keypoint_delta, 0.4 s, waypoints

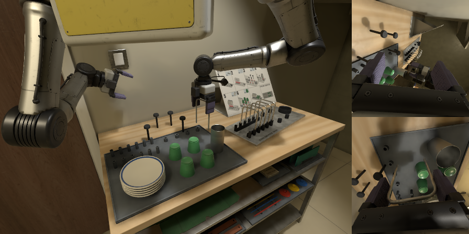R 97 291 670, 0 100 0, 50 0 -87, 84. L -243 208 764, 76 45 48, 44 -89 14, 94. Base. Camera 474, -3 45 89, 100 6 0

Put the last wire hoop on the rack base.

R648507524501500489499499510 L500500500 B500500500
